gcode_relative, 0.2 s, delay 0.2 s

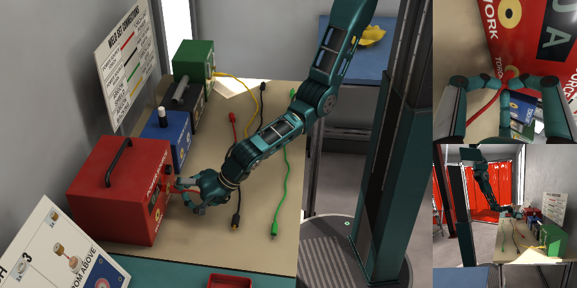R 594 171 51, 78 -46 -42, 6 -61 79, 15, tips 0 -16 136, 13 8 136, -15 9 136. Base. Camera 543 1099 943, -5 -78 -62, -99 10 -5

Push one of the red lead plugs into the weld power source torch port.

G91 G1 X7.0 Y-1.5 Z1.0 A0.0 B0.0 C0.0 S8.5
M100 (thumb) 0.0 1.3 -1.6
M100 (index) -4.4 -2.8 -3.7
M100 (middle) 3.1 -1.6 -2.1
M100 (base) -0.2 0.0 0.1
